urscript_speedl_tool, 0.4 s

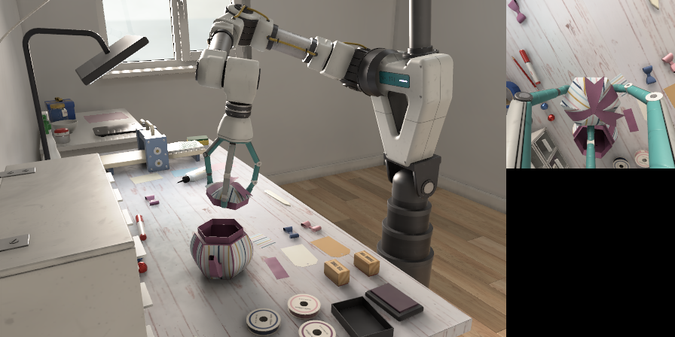R -76 398 966, -17 98 5, 82 17 -55, 89, tips 0 -50 199, 45 26 200, -44 26 199. Base. Camera 532, -1 33 95, 100 3 0

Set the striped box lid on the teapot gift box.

speedl(in_tool([-0.182, 0.100, -0.022, 0.12, -0.03, 0.03]), a=5)
rq_move(146)
set_thumb([0.000, 0.000, 0.000])
set_index([0.000, 0.000, 0.000])
set_middle([0.000, 0.000, 0.000])
set_base([0.000, 0.000, 0.000])
